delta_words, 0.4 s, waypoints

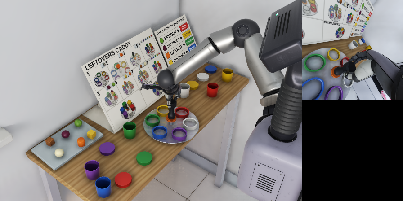R 76 833 1062, 0 100 0, 37 0 93, 30, tips 13 18 104, 20 60 105, 5 62 105, -9 36 47. Base. Camera 950, 0 61 79, 100 0 0

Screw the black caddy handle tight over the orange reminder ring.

R right 1 away 2 cw 53 close 15t504532488i498485496m500484494r500500500 B500500500
